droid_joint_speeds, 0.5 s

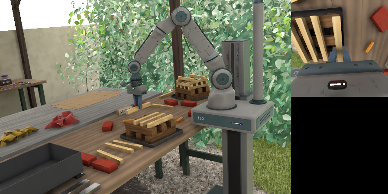R joints 54 25 0 114 -1 42 -49, 323 -369 149, -1 -1 -100, -8 -100 1, 19. Torso joints 548. Base. Camera 1495 692 585, -74 -63 -24, -63 77 -9

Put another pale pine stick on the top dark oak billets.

[-0.08, 0.02, 0.01, 0.08, 0.01, -0.11, 0.12, 0.89, 0.000, 0.000, 0.000, 0.000]
